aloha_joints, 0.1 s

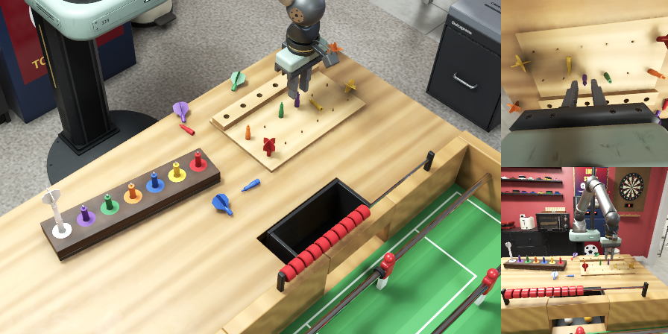R joints -15 48 0 84 1 48 15, 620 154 62, 0 0 -100, -1 -100 0, 24. Torso joints 517. Base. Camera 1377 -716 1130, -47 45 -76, 68 73 1
[-0.263, 0.832, -0.008, 1.466, 0.012, 0.845, 0.256, 0.22, 0.517, 0.000, 0.000, 0.000]

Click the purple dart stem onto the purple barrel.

[-0.263, 0.847, -0.008, 1.468, 0.012, 0.827, 0.256, 0.22, 0.517, 0.000, 0.000, 0.000]
